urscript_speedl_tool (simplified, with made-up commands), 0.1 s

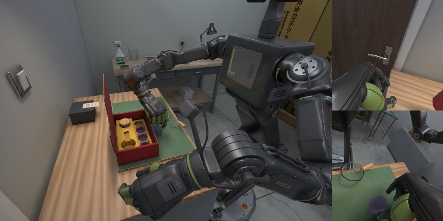R -29 428 554, 0 100 0, 82 0 -57, 29, tips 15 16 124, 15 76 125, 6 44 73, -10 40 65, -22 39 59. L -67 318 207, -54 67 51, 69 0 73, 14, tips 15 -26 124, 15 -67 125, 6 -44 75, -10 -40 66, -21 -39 59. Base. Camera 502, 1 54 84, 100 -2 0

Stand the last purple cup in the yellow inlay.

right: speedl(in_tool([-0.003, -0.004, 0.085, 0.00, 0.00, 0.00]), a=5)
right: rq_move(175)
right: set_thumb([0.003, -0.038, -0.001])
right: set_index([0.003, 0.041, -0.002])
right: set_middle([0.010, 0.000, 0.006])
right: set_ring([0.000, 0.000, 0.000])
right: set_little([0.000, 0.000, 0.000])
left: speedl(in_tool([0.000, 0.000, 0.000, 0.00, 0.00, 0.00]), a=5)
left: rq_move(216)
left: set_thumb([0.000, 0.000, 0.000])
left: set_index([0.000, 0.000, 0.000])
left: set_middle([0.000, 0.000, 0.000])
left: set_ring([0.000, 0.000, 0.000])
left: set_little([0.000, 0.000, 0.000])
set_base([0.000, 0.000, 0.00])
